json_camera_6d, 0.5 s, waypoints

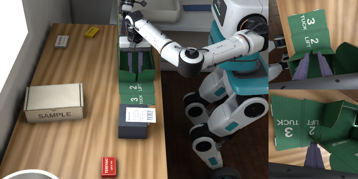R -63 -262 1773, -16 98 14, 5 15 -99, 0. L 5 -90 1531, 1 71 70, -100 3 -1, 29. Base. Camera 1024, 3 -75 -66
{"right": {"position": [-0.063, -0.262, 1.773], "rotation": [0.985, 0.155, 0.070, 0.047, 0.148, -0.988], "gripper": 0.000}, "left": {"position": [0.005, -0.090, 1.531], "rotation": [0.029, 0.703, -0.711, -1.000, 0.026, -0.014], "gripper": 0.029}, "base": [0.000, 0.000, 0.000]}

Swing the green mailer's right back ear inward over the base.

{"right": {"position": [-0.035, -0.206, 1.707], "rotation": [0.947, 0.290, 0.136, 0.045, 0.300, -0.953], "gripper": 0.000}, "left": {"position": [0.007, -0.080, 1.541], "rotation": [0.026, 0.704, -0.710, -0.999, 0.044, 0.007], "gripper": 0.029}, "base": [0.000, 0.000, 0.000]}
